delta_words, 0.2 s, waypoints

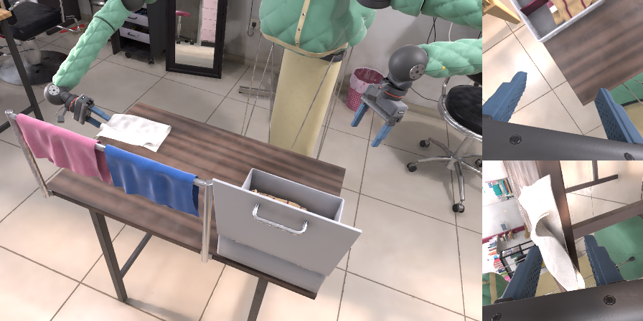R -447 890 1086, 89 37 -28, -36 93 11, 50. L 403 580 752, -18 98 -8, -41 0 91, 80. Camera 1653, 7 69 72, 100 -10 0

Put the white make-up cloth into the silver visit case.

R right 13 down 1 near 4 tipaway 0 L right 0 cw 1
